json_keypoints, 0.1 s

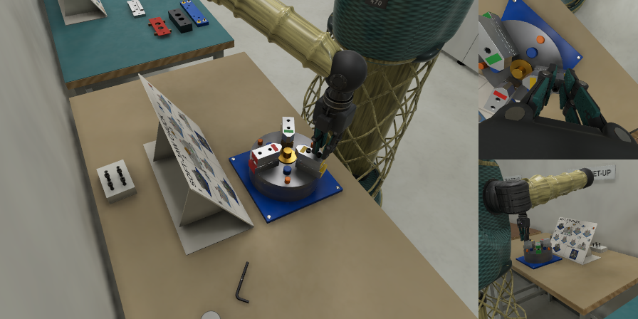R 569 73 168, 0 0 -100, 11 99 0, 17. Base. Camera 1197 246 832, -53 -37 -76, -58 81 1
{"arm": {"points": [568.6, 72.2, 287.6, 566.6, 54.3, 167.5, 570.7, 90.9, 167.6]}, "base": [0.0, 0.0, 0.000]}

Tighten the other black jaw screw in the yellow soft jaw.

{"arm": {"points": [569.2, 69.9, 287.7, 569.5, 51.9, 167.6, 568.8, 88.7, 167.7]}}
